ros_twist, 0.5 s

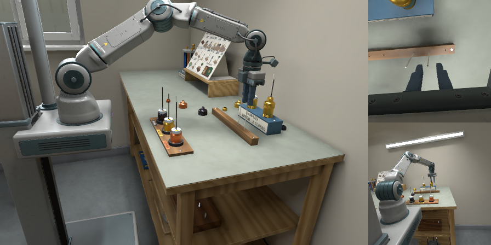R 687 -137 153, 0 1 -100, 6 -100 -1, 26. Base. Camera 215 -931 432, 25 89 -39, 97 -26 2

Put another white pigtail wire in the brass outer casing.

twist: {linear: {x: 0.000, y: 0.000, z: -0.023}, angular: {x: 0.00, y: 0.00, z: 0.00}}
gripper: {position: 0.026}
cmd_vel: {linear: {x: 0.000, y: 0.000}, angular: {z: 0.000}}
